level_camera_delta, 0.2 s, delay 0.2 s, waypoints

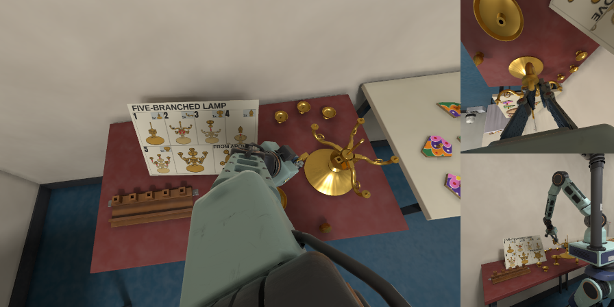R 167 598 251, 55 76 35, -53 -1 85, 11. Base. Camera 814, -4 90 43, 100 4 0

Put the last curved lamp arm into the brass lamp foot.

R604508512500512499489 B500500500
